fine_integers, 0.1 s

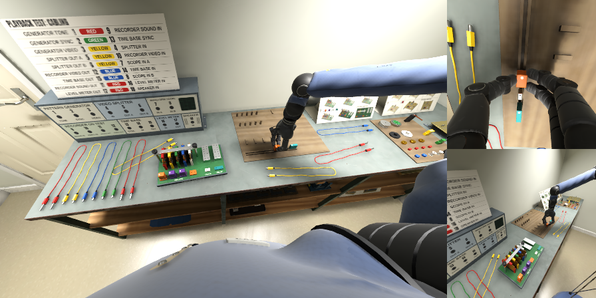R 626 -386 53, 0 0 -100, 100 2 0, 15, tips 0 -19 176, 15 19 178, -15 18 178. Base. Head -7 52. Camera 130 -17 712, 61 -7 -79, -12 -99 0
62606,-38581,5262,-22035,-22383,-8,1489,0,-1898,17612,1517,1862,17780,-1517,1821,17814,0,0,0,-1218,9034

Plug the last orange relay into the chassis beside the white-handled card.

62612,-38575,5277,-22034,-22384,-5,0,0,1602,15612,1517,-995,16425,-1517,-1132,16352,7,5,0,-1219,9031
